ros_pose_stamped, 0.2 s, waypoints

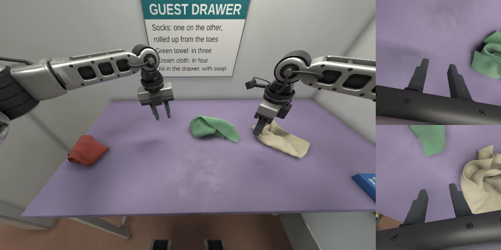R 441 -252 935, 3 -3 -100, 74 -67 4, 38. L 510 97 936, 2 -10 -100, 17 -98 10, 34. Base. Head 0 43. Camera 123 0 1247, 73 0 -68, 0 -100 0
right_pose: {position: {x: 0.4408, y: -0.2517, z: 0.9346}, orientation: {x: 0.913, y: 0.407, z: 0.007, w: 0.017}}
right_gripper: {position: 0.0381}
left_pose: {position: {x: 0.5104, y: 0.0973, z: 0.9356}, orientation: {x: 0.995, y: 0.084, z: 0.004, w: 0.049}}
left_gripper: {position: 0.0342}
base: {forward: 0.0000, left: 0.0000, turn_left: 0.000}
head: {pan: 0.000, tilt: 0.750}

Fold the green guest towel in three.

right_pose: {position: {x: 0.4556, y: -0.2315, z: 0.9206}, orientation: {x: 0.910, y: 0.414, z: 0.011, w: 0.028}}
left_pose: {position: {x: 0.5201, y: 0.0489, z: 0.9255}, orientation: {x: 0.992, y: 0.101, z: 0.011, w: 0.075}}
base: {forward: 0.0001, left: 0.0000, turn_left: 0.000}
